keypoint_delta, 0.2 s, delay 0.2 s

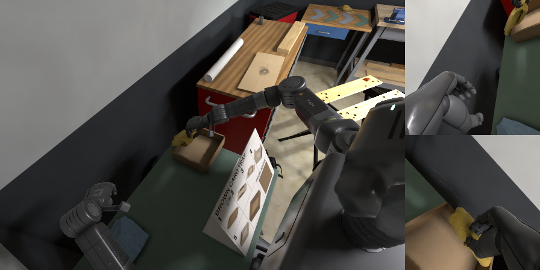R -68 775 654, -15 99 8, -96 -16 23, 3, tips 17 43 122, 20 62 126, 4 60 125, -12 55 122, -27 57 109. L -355 701 282, -11 99 8, 20 10 -98, 39, tips 15 -20 124, 21 -74 125, 4 -74 125, -12 -75 122, -27 -77 109. Base. Camera 1689, -2 76 65, 100 2 0

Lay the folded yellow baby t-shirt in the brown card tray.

R511513495507500493516504491t502519491i500483494m500493497r500499500l500500500 L500500500501500495500499504t500500500i500500500m500500500 B500500500
